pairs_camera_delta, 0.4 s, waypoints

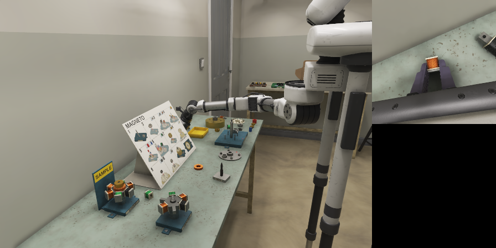R -59 57 1539, -44 69 57, 56 -28 78, 21. Base. Camera 551, -4 -95 -31

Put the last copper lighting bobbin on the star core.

position x=+8 y=-28 z=-14 grip=-21 | base forward=+0 left=+0 turn_left=+0.0
